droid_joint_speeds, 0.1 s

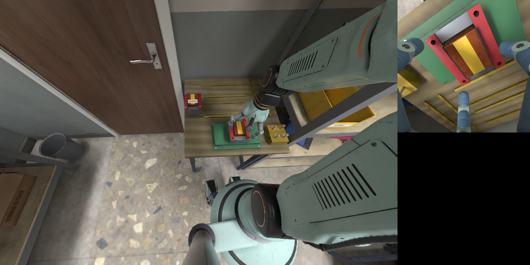R joints 11 -2 137 10 38 -43, 283 -35 972, 0 8 -100, 91 41 3, 102, tips 0 -63 147, 49 29 147, -49 28 147. Torso joints 265. Base. Camera 33 202 1492, 42 -6 -91, -13 -99 0

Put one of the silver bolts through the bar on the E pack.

[0.69, -0.02, -0.03, 0.03, 0.07, -0.70, 0.42, 0.000, 0.031, 0.000, -0.026, -0.018, 0.001, 0.026, -0.019, 0.001, 0.000, 0.000, 0.000, 0.00]
